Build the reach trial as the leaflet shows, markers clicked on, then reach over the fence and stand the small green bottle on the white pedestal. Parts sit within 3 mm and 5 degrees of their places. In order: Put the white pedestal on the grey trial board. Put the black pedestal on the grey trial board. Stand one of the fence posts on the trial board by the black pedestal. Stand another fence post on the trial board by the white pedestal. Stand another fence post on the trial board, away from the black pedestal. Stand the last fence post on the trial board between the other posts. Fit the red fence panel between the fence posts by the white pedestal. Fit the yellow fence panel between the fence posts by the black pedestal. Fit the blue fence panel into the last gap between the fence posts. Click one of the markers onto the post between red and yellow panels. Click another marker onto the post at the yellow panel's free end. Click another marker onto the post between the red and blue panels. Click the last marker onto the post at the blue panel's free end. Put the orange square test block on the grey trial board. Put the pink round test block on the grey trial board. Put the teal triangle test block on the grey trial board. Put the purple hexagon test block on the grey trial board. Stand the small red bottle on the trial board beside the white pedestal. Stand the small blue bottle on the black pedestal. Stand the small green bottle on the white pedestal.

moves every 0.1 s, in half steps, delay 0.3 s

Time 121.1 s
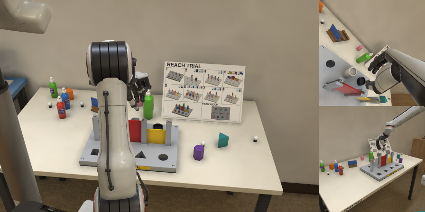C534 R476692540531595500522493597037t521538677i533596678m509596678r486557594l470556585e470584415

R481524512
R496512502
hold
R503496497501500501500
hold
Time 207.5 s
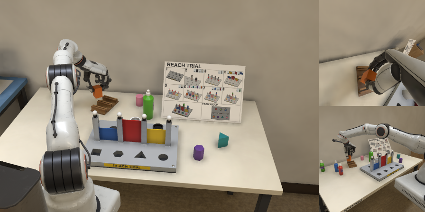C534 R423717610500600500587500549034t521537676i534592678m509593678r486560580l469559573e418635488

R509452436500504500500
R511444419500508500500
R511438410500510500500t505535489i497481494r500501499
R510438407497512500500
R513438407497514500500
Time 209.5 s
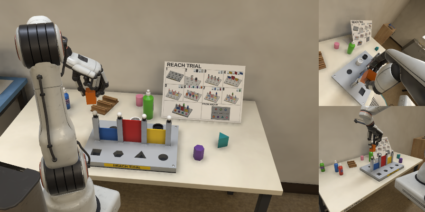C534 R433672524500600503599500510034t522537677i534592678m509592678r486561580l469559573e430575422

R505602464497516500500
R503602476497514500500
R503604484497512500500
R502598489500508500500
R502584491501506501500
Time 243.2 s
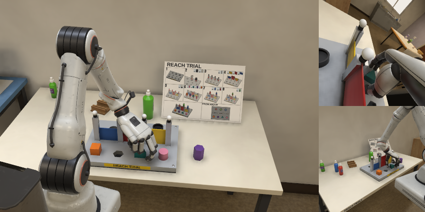C534 R485732502500600497580498440070t521521676i534612677m508612678r486557592l470556583e443589454

hold
R501498499
R501492499
R500482497
R500474497
R500470497
R503470497
R509468492
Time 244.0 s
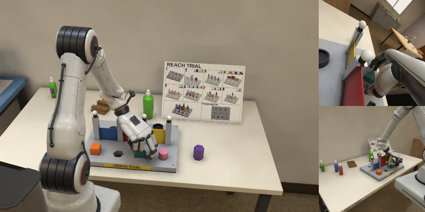C534 R485731502500600497580498440070t521521676i534612677m508612678r486557594l470556585e443588453

R524468482
R546472466500502500500
R568478454500504500500
R584484449501506499500
R592486451501506499500
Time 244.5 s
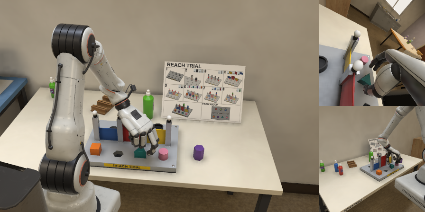C534 R487722500500600497580498440070t521521676i534612677m508612678r486557594l470556585e443584447

R597488461501506499500
R602492476500508497500
R602494497500508497500
R600496517500508497500
R596498537501506496500
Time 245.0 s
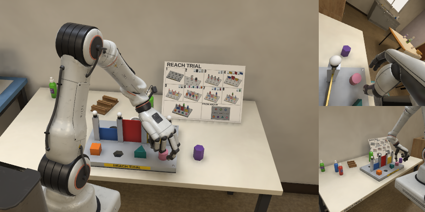C534 R509718488499600499577500437070t521521676i534612677m508612678r486557594l470556585e450581438

R591500552501506496500
R583502561501506496500
R570508560503506497500
R555512552
R539514537
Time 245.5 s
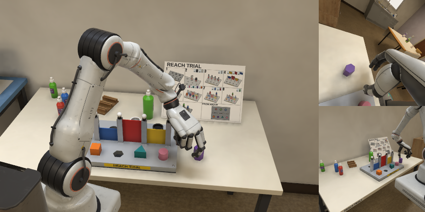C534 R536717494499600499573500432070t521521676i534612677m508612678r486557594l470556585e463588446

R523514523
R511514512
R504514504501500499500
R500510500
hold
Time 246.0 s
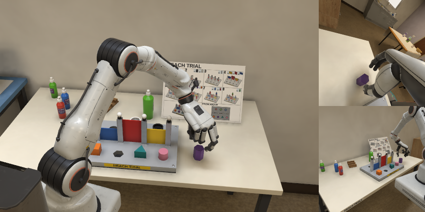C534 R549721506499600499571500430070t521521676i534612677m508612678r486557594l470556585e471599456

hold
hold
hold
hold
R497510497t500505500i500496500m501495500
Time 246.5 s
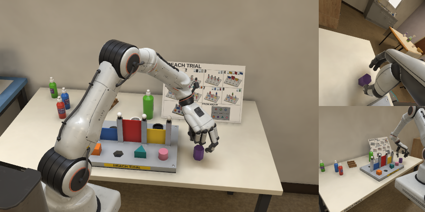C534 R550723507500600500571500430070t521521676i534612677m508612678r486557594l470556585e472600457

R496520499501502499500
R496530499t500505500i500496500m500495500
R499532499t500504500i500496500m500495500
R500530497i500496500m500495500
R499520499t500503500i500496500m500495500
R499512499t500504500i500497500m500495500
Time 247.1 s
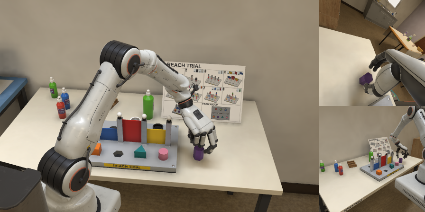C534 R549727507500600500571500429060t522526676i534608678m509607678r486557594l470556585e473602458

R499508499i500496500m500495500
Rt500504500m500495500
Rt500504500i500497500m500495500
R499498499t500504500i500497500m500495500
Rt500504500i500497500m500495500
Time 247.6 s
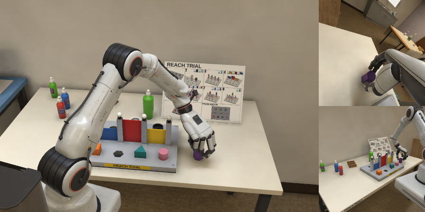C534 R549733507500600500570500429048t522531677i534602677m509598678r486557594l470556585e474604460

Rt499499500i500497501m500501500
Ri500497501m500501500
Ri500496500
Ri500494500
Ri500494500
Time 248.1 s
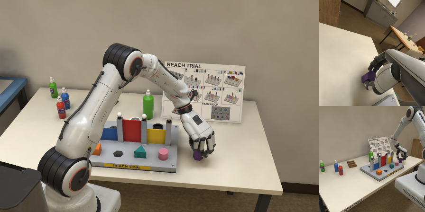C534 R549733507500600500570500429040t522534677i534597678m509593678r486557594l470556585e474604460

Rt500501500i500499500m500499500
Rt501515497i499495498m500494498r500500498l500500498
Rt503528493i498489496m499488495r500500496l500500496
R500496497t504535489i497483494m499484493r500500496l501500496
R500486497r500500496l501501496
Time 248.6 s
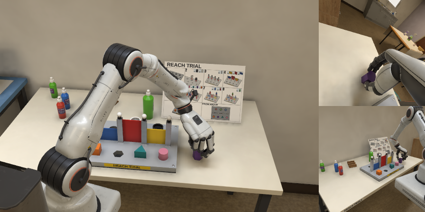C534 R549733507500600500570500429039t521532677i534591679m509594678r486557594l470556585e474604460

R497470497t503534490i498482494m499484494r500500496l501501496
R487450491t503533490r500501496
R471436482500498500500r499501496l500501497
R449434467r499501496l500501497
R430440456499496501500
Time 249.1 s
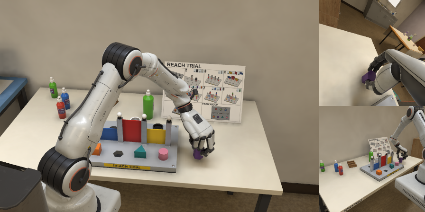C534 R549731506500600500570500429034t521537676i533592678m509592677r486557587l470556579e473603459

R416450449499494501500r500501497l500501497
R409460448
R404470454499496501500r500502498l500501498
R401474460499494501500
R396480469499494501500
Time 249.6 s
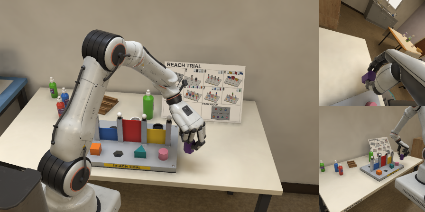C534 R535715498501600501573500431034t521537676i534591678m508592677r486558582l469558574e461588446

R393482479499496501500r499502499
R392486492497496503500
R391490505497494503500
R392496519500494503500
R394500529500494503500
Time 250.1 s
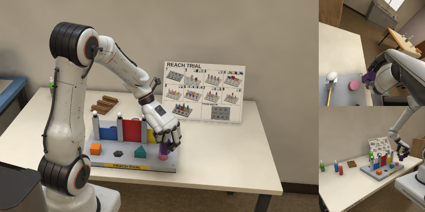C534 R505708488502600501576499435033t521537676i534591678m508592677r486561580l469559572e444578430

R399504538499496504500
R401512545499496504500
R408526546500494506500
R415540544
R439548532502498504500
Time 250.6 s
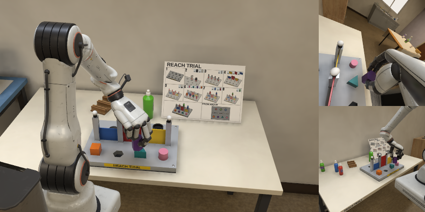C534 R479707494503600501579498439033t521537676i534591678m508591677r485561579l469559572e438577430

R464552522500498503500
R484544509
R495532503
R500522500
R501514499
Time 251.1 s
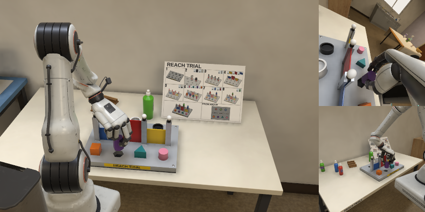C534 R461718504502600500581498441033t521537676i534591678m508591677r485561579l469559572e433582444

R501506499
hold
hold
hold
Rm500486495
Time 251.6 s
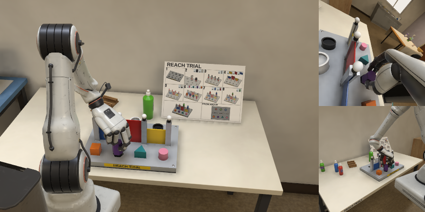C534 R460724504501600500581499441033t521537676i534591678m508591677r485561579l469559572e433584448

hold
hold
R501500499501498501500
R503504500503496500500
R504508498503496500500
R503510497
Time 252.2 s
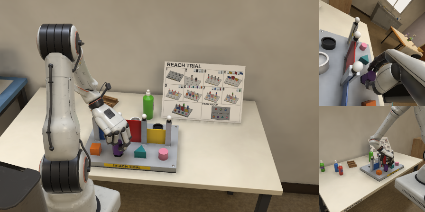C534 R460724504501600500581499441034t521537676i534591678m509592677r485561579l469559572e433584448

R501510499
R501510499
R500510497
R501512499
R501510499
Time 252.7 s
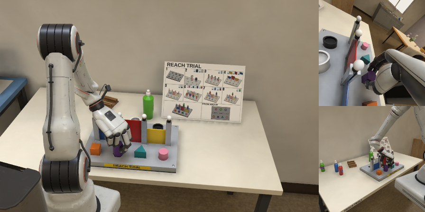C534 R460726504501600502582500443034t521537676i534591678m509592677r485561579l469559572e433585448

R501510499
R501510499
R501510499
R500508497
R499508499
